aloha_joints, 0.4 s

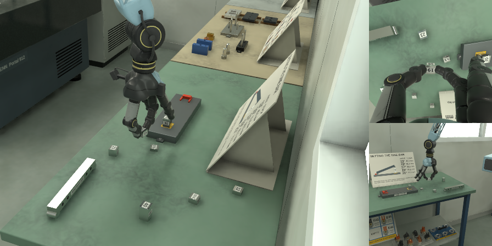R joints 1 50 9 108 -17 24 -36, 683 66 107, 0 0 -100, 56 83 0, 17, tips 0 -21 175, 30 103 173, 0 20 177, -30 109 170. Torso joints 717. Base. Camera 689 -922 709, 10 86 -51, 99 -7 8
[0.020, 0.866, 0.160, 1.877, -0.297, 0.426, -0.624, 0.11, 0.000, -0.021, 0.175, 0.030, 0.103, 0.173, 0.000, 0.020, 0.177, -0.030, 0.109, 0.170, 0.717, 0.000, 0.000, 0.000]

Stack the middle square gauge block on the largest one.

[-0.082, 0.899, 0.196, 1.728, -0.307, 0.544, -0.624, 0.01, 0.000, 0.006, 0.162, 0.030, 0.109, 0.169, 0.000, -0.022, 0.155, -0.030, 0.109, 0.170, 0.717, 0.000, 0.000, 0.000]
